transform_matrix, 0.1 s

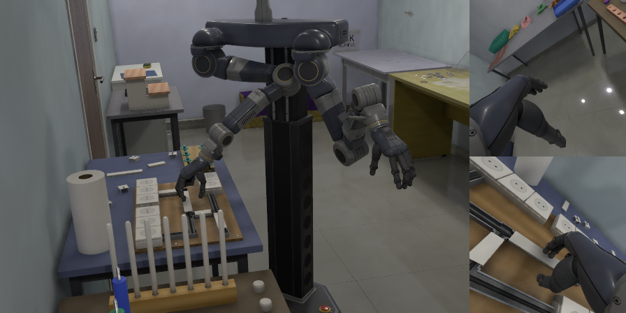R 319 -133 44, 1 -1 -100, 71 -70 1, 42, tips 15 21 124, 24 79 127, 6 77 127, -10 40 66, -21 39 60. L 267 538 215, 0 0 -100, -50 -87 0, 96, tips 15 12 123, 21 -106 124, 4 -106 125, -13 -107 122, -28 -104 102. Base. Camera 1607 1015 772, -76 -56 -33, -58 81 -6
right matrix: 0.704 0.711 0.009 0.319 0.711 -0.703 -0.009 -0.133 0.000 0.013 -1.000 0.044; gripper: 0.042; thumb: 0.015 0.021 0.124; index: 0.024 0.079 0.127; middle: 0.006 0.077 0.127; ring: -0.010 0.040 0.066; little: -0.021 0.039 0.060
left matrix: 0.869 -0.495 0.001 0.267 -0.495 -0.869 0.003 0.538 0.000 -0.003 -1.000 0.215; gripper: 0.096; thumb: 0.015 0.012 0.123; index: 0.021 -0.106 0.124; middle: 0.004 -0.106 0.125; ring: -0.013 -0.107 0.122; little: -0.028 -0.104 0.102
base: 0.000 0.000 0.000

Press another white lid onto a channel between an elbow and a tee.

right matrix: 0.707 0.707 0.001 0.320 0.707 -0.707 -0.002 -0.135 0.000 0.002 -1.000 0.063; gripper: 0.045; index: 0.024 0.079 0.126; middle: 0.006 0.079 0.127; ring: -0.010 0.040 0.065; little: -0.022 0.039 0.059
left matrix: 0.869 -0.496 0.000 0.268 -0.496 -0.868 0.003 0.538 -0.001 -0.002 -1.000 0.215
